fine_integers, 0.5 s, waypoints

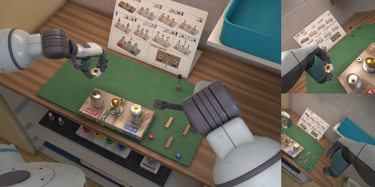R 620 -53 366, 0 0 -100, 88 47 0, 42, tips 21 27 153, 30 89 155, 5 90 155. L 604 448 138, 2 0 -100, -99 -15 -2, 35, tips 21 -30 153, 34 -85 155, 9 -87 153. Base. Camera 237 -276 1043, 38 46 -80, 76 -65 -1
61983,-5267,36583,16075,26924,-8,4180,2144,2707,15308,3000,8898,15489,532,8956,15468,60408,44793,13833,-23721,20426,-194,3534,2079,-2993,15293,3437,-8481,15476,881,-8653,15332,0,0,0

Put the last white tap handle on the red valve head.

61983,-5263,36586,16069,26913,-4,4203,2199,2689,15319,3001,8893,15492,529,8961,15463,54908,37995,15251,-21020,23321,-120,2043,2479,-4792,14893,3257,-7325,15186,816,-8149,15214,12,-3,-3
